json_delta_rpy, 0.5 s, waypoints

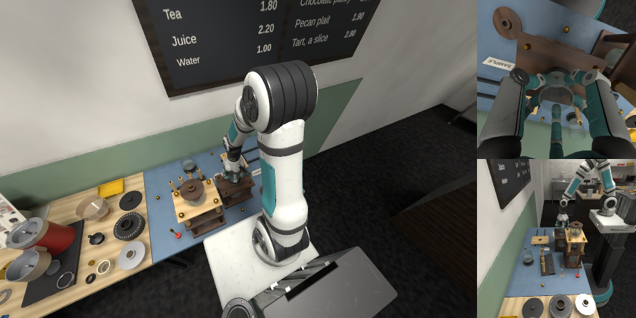R 441 -21 241, 0 0 -100, 60 80 0, 51, tips 0 -33 146, 32 -11 146, 20 27 146, -20 27 146, -32 -10 146. Base. Head -25 52. Camera 10 155 972, 56 -26 -79, -42 -91 0

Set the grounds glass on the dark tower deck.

{"arm": {"position": {"x": 0.3, "y": 0.0, "z": -13.3}, "grip": 0.23, "thumb": {"thumb_x": 0.0, "thumb_y": 14.3, "thumb_z": -6.2}, "index": {"index_x": -20.2, "index_y": 6.7, "index_z": -9.5}, "middle": {"middle_x": -12.6, "middle_y": -17.8, "middle_z": -9.8}, "ring": {"ring_x": 11.7, "ring_y": -16.2, "ring_z": -8.8}, "little": {"little_x": 19.9, "little_y": 5.4, "little_z": -9.0}}, "base": {"forward": 0.0, "left": 0.2, "turn_left": 0.0}}
